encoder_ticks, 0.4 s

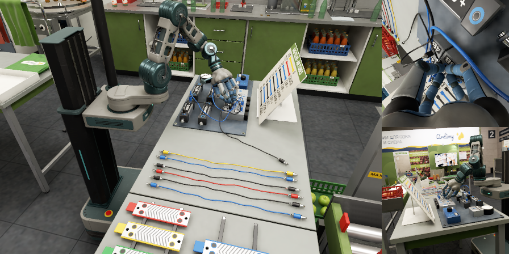R joints -11 -43 20 126 49 29 -49, 570 123 920, 48 -45 -75, 33 89 -32, 13, tips 0 -16 157, 13 0 156, 0 16 157, -16 0 157. Torso joints 567. Base. Camera 572 -1043 1584, -14 80 -59, 99 17 -1
1923,1558,2276,3483,2602,2379,1492,13,0,-16,157,13,0,156,0,16,157,-16,0,157,567,0,0,2048

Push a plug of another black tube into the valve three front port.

1921,1582,2255,3423,2588,2459,1406,23,0,-22,157,32,0,161,0,24,158,-22,0,157,567,0,0,2048
